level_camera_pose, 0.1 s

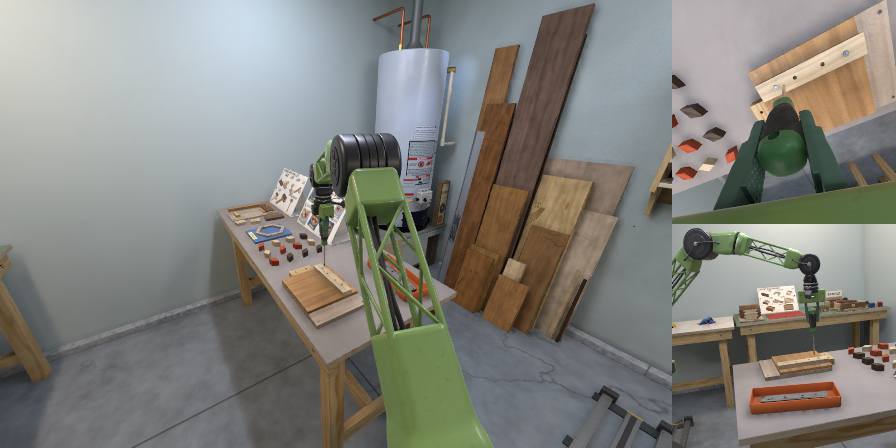R -49 451 981, 0 100 0, 37 0 -93, 33. Base. Camera 670, 0 38 92, 100 0 0
R488613495500600500537500407033 B500500500

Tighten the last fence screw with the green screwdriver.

R490612492500600499563500422023
